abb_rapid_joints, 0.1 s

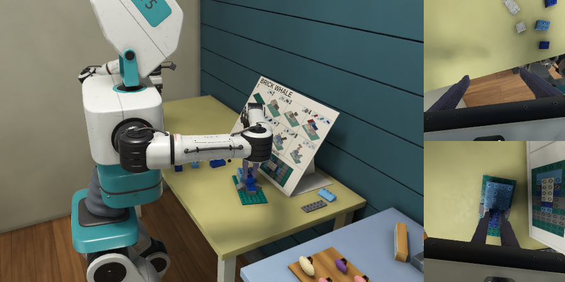R joints 88 11 -94 80 -91 85 -11, 484 -10 849, 0 0 -100, 98 -18 0, 24. L joints 114 111 -88 134 -79 113 -155, 220 440 973, 0 0 -100, 0 -100 0, 128. Torso joints 322. Base. Camera -36 -1030 1569, 30 84 -45, 94 -33 1
T_ROB_R: MoveAbsJ [88.1,11.0,-94.3,79.6,-90.9,85.2,-11.1], vmax, fine, tool0;
T_ROB_R: g_MoveTo 24.2;
T_ROB_L: MoveAbsJ [114.0,111.4,-87.9,134.0,-78.7,113.5,-155.1], vmax, fine, tool0;
T_ROB_L: g_MoveTo 128.0;
Set_torso [321.7];
Set_base [0.0,0.0,0.0];

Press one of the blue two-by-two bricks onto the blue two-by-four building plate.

T_ROB_R: MoveAbsJ [87.9,10.7,-94.4,79.2,-91.1,85.0,-11.2], vmax, fine, tool0;
T_ROB_R: g_MoveTo 0.3;
T_ROB_L: MoveAbsJ [114.0,111.5,-88.0,134.0,-78.8,113.4,-155.2], vmax, fine, tool0;
